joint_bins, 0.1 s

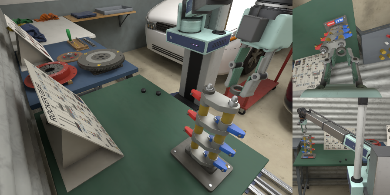R joints -46 104 241 241 -5 -101 61, 704 653 1080, 10 -3 -99, 28 96 0, 29. Torso joints 586. Camera 1031 759 1264, -49 -63 -60, -78 62 -2

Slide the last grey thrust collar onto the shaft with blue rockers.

128 127 128 128 128 129 128 4 128
